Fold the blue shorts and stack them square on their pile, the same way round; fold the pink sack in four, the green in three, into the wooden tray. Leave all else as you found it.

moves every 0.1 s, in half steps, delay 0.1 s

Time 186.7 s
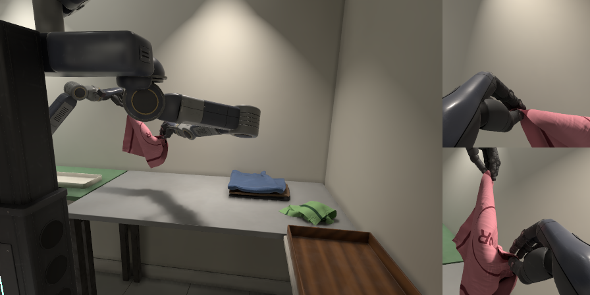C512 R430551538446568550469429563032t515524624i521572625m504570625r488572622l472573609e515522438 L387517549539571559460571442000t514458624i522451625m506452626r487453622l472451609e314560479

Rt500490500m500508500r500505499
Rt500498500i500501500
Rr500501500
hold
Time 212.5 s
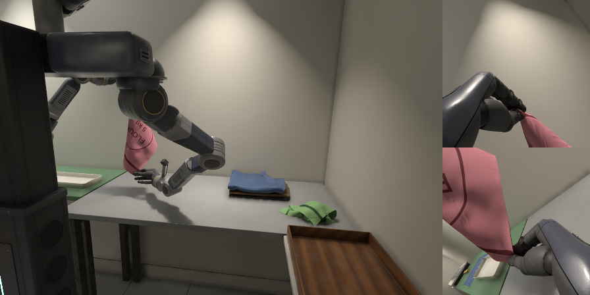C512 R399595531401500511511500599000t515544625i522552626m506551626r487547622l472548609e490552457 L399499547556567549450574456000t514458624i522451625m506452626r487453622l472451609e314546492

hold
hold
hold
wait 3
Re498490511
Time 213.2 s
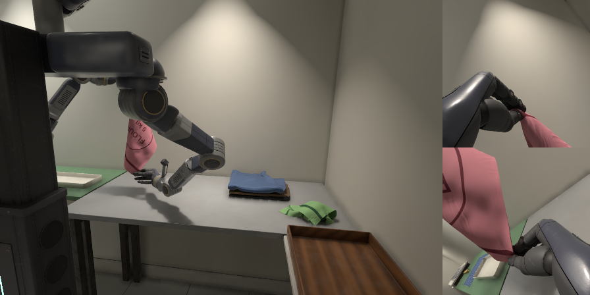C512 R399595531401500511511500599000t515544625i522552626m506551626r487547622l472548609e490552457 L399499547556567549450574456000t514458624i522451625m506452626r487453622l472451609e314546492

Re496478525
Re494472532
Re492472533
R500500497e491472531
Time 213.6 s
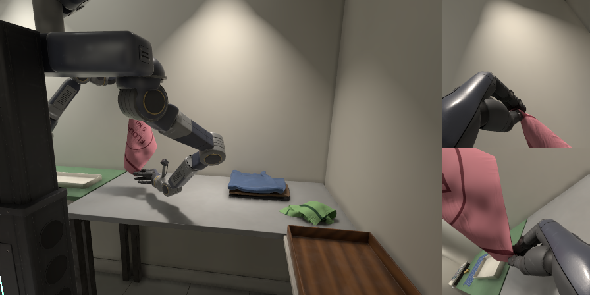C512 R399595531401500511511500599000t515544625i522552626m506551626r487547622l472548609e489547463 L399498547556567549450574456000t514458624i522451625m506452626r487453622l472451609e314546492

R509498496500500497500e501480514 L495500496
R516496495501500494500e514490495 L489502498498500501500
R524496492502500489500 L483506497
R533494491502500486500 L476508498498498501500e482504489
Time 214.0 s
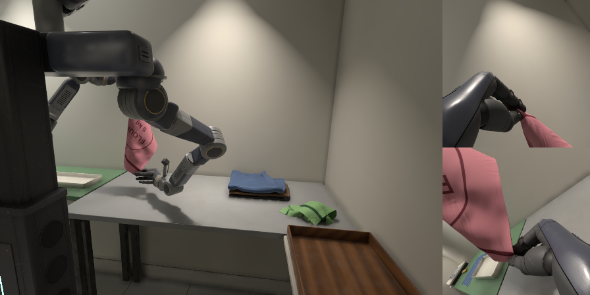C512 R401595531401503511511499599000t515544625i522552626m506551626r487547622l472548609e492543463 L397499547556567549450574455000t514458624i522451625m506452626r487453622l472451609e313547491

R542490489503500483500 L469512498497496502500
R546488489503500480500 L463518497498496504500
R549488489503500478500 L463520497498496504500
R549486489503500478500 L463520497497496502500
